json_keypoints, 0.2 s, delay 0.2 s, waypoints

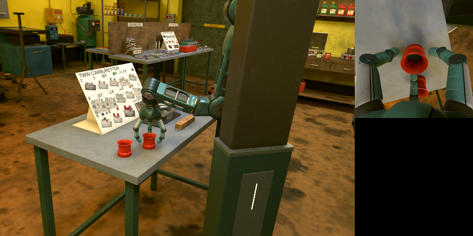R 244 259 45, 0 0 -100, -97 24 0, 74, tips 0 -45 153, 39 23 152, -39 23 152. Base. Camera -820 511 545, 89 -31 -35, -30 -95 7
{"arm": {"points": [243.5, 258.5, 165.2, 289.4, 247.5, 45.3, 198.3, 269.7, 45.0], "thumb": [0.0, -45.2, 152.6], "index": [39.3, 22.7, 152.2], "middle": [-39.0, 22.5, 152.2]}, "base": [0.0, 0.0, 0.000]}

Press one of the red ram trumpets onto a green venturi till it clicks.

{"arm": {"points": [243.4, 258.4, 151.9, 281.8, 249.2, 31.9, 205.5, 267.8, 31.8], "thumb": [0.0, -36.2, 152.6], "index": [32.5, 19.1, 152.3], "middle": [-32.3, 18.9, 152.3]}}
